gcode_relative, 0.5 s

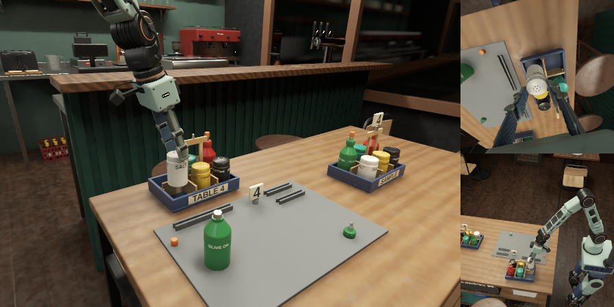R 481 139 160, 29 1 -96, -3 100 0, 48. Base. Camera 181 -465 416, 57 73 -37, 79 -61 2

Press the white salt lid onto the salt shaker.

G91 G1 X0.5 Y-0.2 Z-29.8 A0.3 B-0.5 C0.0 S36.0
